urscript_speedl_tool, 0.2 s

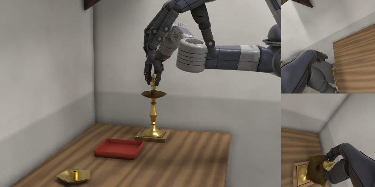R 55 295 1670, 1 100 -1, -59 1 81, 22, tips 15 29 124, 24 66 126, 6 66 125, -10 40 60, -21 40 55. L 77 83 784, 0 100 0, 100 0 7, 96, tips 15 12 123, 21 -106 124, 4 -106 125, -13 -107 122, -28 -104 102. Base. Camera 528, 0 20 98, 100 -1 0

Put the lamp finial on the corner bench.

speedl(in_tool([-0.005, 0.000, -0.001, -0.01, -0.02, -1.89]), a=5) # right
rq_move(235) # right
set_thumb([0.000, 0.000, 0.000]) # right
set_index([0.000, 0.000, 0.000]) # right
set_middle([0.000, 0.000, 0.000]) # right
set_ring([0.000, 0.000, -0.009]) # right
set_little([-0.001, 0.001, -0.006]) # right
speedl(in_tool([0.000, 0.000, 0.000, 0.00, 0.00, 0.00]), a=5) # left
rq_move(0) # left
set_thumb([0.000, 0.000, 0.000]) # left
set_index([0.000, 0.000, 0.000]) # left
set_middle([0.000, 0.000, 0.000]) # left
set_ring([0.000, 0.000, 0.000]) # left
set_little([0.000, 0.000, 0.000]) # left
set_base([0.000, 0.000, 0.00])
